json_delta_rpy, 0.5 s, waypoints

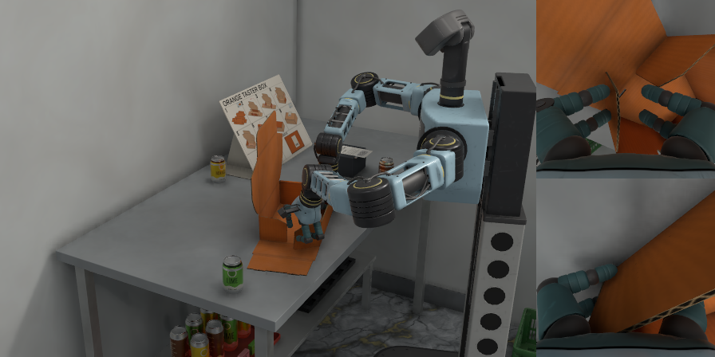R 383 -119 0, 0 -1 -100, 67 74 -1, 6, tips 19 -16 107, 19 6 107, -19 9 108, -19 -17 108. L 429 139 44, 26 -31 -92, 61 -69 40, 34, tips 19 25 110, 19 -25 109, -19 -25 110, -19 25 109. Base. Camera 163 1829 922, 19 -90 -38, -98 -20 0

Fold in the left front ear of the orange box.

{"right": {"position": {"x": -1.2, "y": -0.7, "z": -6.3}, "rotation": {"roll": 0.4, "pitch": 0.6, "yaw": 0.4}, "grip": 0.00, "thumb": {"thumb_x": 0.1, "thumb_y": 4.2, "thumb_z": -2.8}, "index": {"index_x": 0.0, "index_y": -8.6, "index_z": -6.2}, "middle": {"middle_x": 0.0, "middle_y": -8.8, "middle_z": -7.3}, "ring": {"ring_x": 0.0, "ring_y": 10.3, "ring_z": -7.3}}, "left": {"position": {"x": 2.9, "y": -74.8, "z": 0.5}, "rotation": {"roll": -8.4, "pitch": -7.7, "yaw": -35.0}, "thumb": {"thumb_x": 0.0, "thumb_y": 0.5, "thumb_z": -0.4}, "index": {"index_x": 0.0, "index_y": 0.4, "index_z": -0.5}, "middle": {"middle_x": 0.0, "middle_y": 0.8, "middle_z": -0.8}, "ring": {"ring_x": 0.0, "ring_y": 0.9, "ring_z": -0.1}}, "base": {"forward": 0.0, "left": -0.1, "turn_left": 0.0}}
